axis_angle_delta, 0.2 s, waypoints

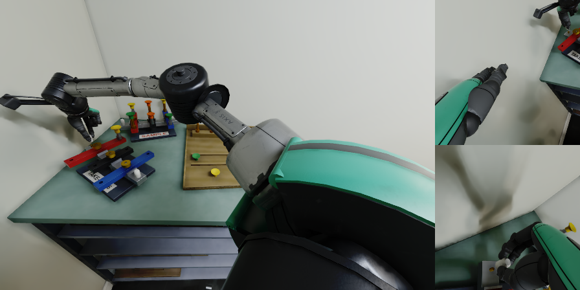R 729 -187 966, 0 0 -100, 93 -37 0, 7, tips 15 37 124, 24 60 125, 6 59 125, -10 43 56, -22 41 51. L 392 126 1191, 0 1 -100, -100 0 0, 29, tips 55 -104 74, 27 -143 97, 4 -154 102, -17 -143 100, -40 -121 88. Base. Head -55 31. Camera 111 -73 1303, 41 -70 -58, -81 -57 11

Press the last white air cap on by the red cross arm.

right position: -0.1 0.3 -0.4; rotation: 0.59 -0.81 0.00 0.5; gripper: 0.0; thumb: 0.1 1.3 -0.4; index: -0.1 -0.7 -0.3; middle: 0.0 -0.6 -0.3; ring: 0.0 0.0 0.0; little: 0.0 0.0 0.0
left position: 0.0 0.0 0.0; gripper: 2.9; thumb: 0.0 0.0 0.0; index: 0.0 0.1 0.1; middle: 0.0 0.1 0.1; ring: 0.0 -0.2 -0.3; little: 0.0 -0.2 -0.3
base: 0.0 0.0 0.0
